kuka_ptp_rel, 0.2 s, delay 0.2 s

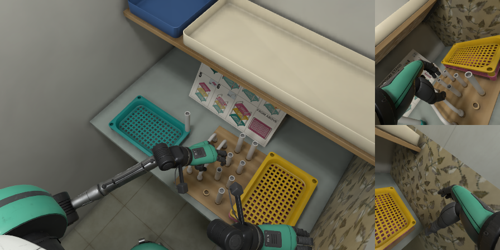R joints 12 13 -37 125 -42 -111 70, 419 -168 323, 30 -19 -94, 56 -76 33, 96, tips 15 -12 123, 21 106 124, 4 106 125, -13 107 122, -28 104 102. L joints 4 20 -17 105 28 -47 -10, 493 116 189, 27 -14 -95, -84 46 -30, 48, tips 15 -15 124, 24 -78 126, 6 -78 125, -10 -40 66, -21 -39 59. Torso joints 415. Camera 170 -72 1094, 36 34 -87, 68 -73 0

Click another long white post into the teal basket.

L: PTP_REL {A1 -0.98, A2 -0.96, A3 -2.55, A4 -0.73, A5 -0.48, A6 2.84, A7 -1.27}
L: GRIP(47.5)
